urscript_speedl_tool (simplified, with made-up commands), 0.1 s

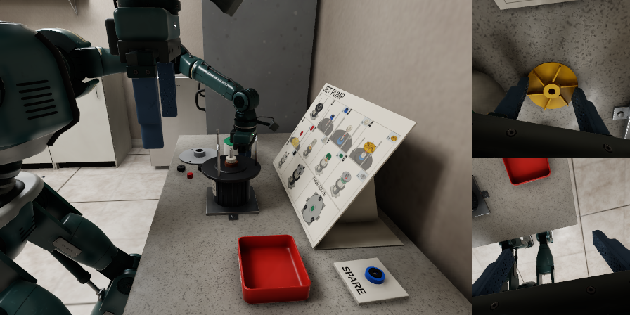R -91 100 345, 0 100 1, 7 1 -100, 110. L 30 386 830, 0 100 0, -25 0 -97, 60. Base. Camera 404, 0 40 92, 100 0 0

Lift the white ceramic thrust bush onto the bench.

right: speedl(in_tool([0.000, 0.000, 0.000, 0.00, 0.00, 0.00]), a=5)
right: rq_move(0)
left: speedl(in_tool([-0.006, 0.008, -0.173, 0.00, 0.00, 0.00]), a=5)
left: rq_move(115)
set_base([0.000, 0.000, 0.00])
